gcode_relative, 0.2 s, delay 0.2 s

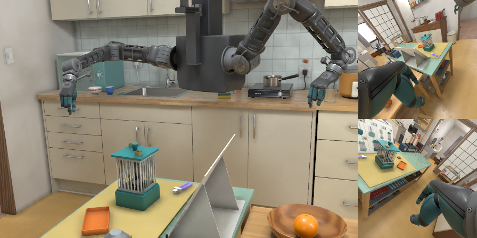R 558 -369 291, -1 0 -100, 77 64 0, 19, tips 15 23 124, 15 71 125, 6 43 75, -10 40 66. L -16 546 332, -2 -17 -98, -99 17 -1, 23, tips 15 -20 124, 15 -73 125, 7 -43 74, -10 -40 66. Base. Camera 1453 1179 644, -70 -67 -23, -69 73 -3

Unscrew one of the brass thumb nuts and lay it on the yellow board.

T1 G91 G1 X0.0 Y0.0 Z0.0 A0.0 B0.0 C0.0 S18.4
T2 G91 G1 X0.0 Y0.0 Z0.0 A0.0 B0.0 C0.0 S23.4
M100 (base) -1.6 4.2 7.1
